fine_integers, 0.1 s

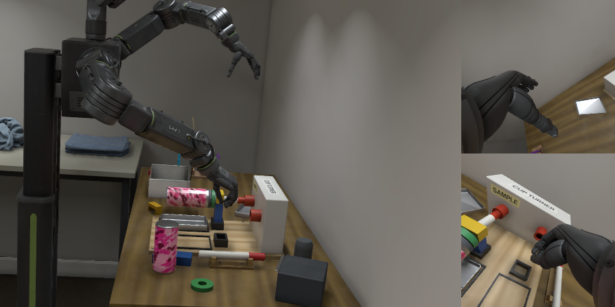R 445 -339 145, 2 25 -97, 99 -12 -1, 0, tips 13 35 104, 17 47 104, 4 47 105, -11 48 102, -23 49 91. L 548 52 476, 0 0 -100, -100 0 0, 81, tips 13 10 103, 18 -89 104, 3 -90 105, -11 -90 102, -24 -88 86. Base. Camera 162 -1850 624, 19 96 -22, 98 -17 9
44490,-33881,14523,-22060,-19593,-2744,0,1276,3473,10358,1749,4673,10446,379,4710,10463,-1053,4790,10224,-2322,4919,9145,54799,5202,47567,-22221,22202,36,8060,1264,1034,10330,1774,-8905,10425,333,-8955,10524,-1054,-9010,10210,-2367,-8789,8573,0,0,0

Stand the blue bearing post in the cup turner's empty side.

44540,-33909,14528,-22069,-19570,-2745,0,1276,3074,10458,1749,4773,10546,379,4710,10563,-1054,4782,10226,-2315,4914,9146,54886,5172,47520,-22217,22199,32,8060,1264,1034,10330,1774,-8905,10425,333,-8955,10524,-1054,-9010,10210,-2367,-8789,8573,7,4,1
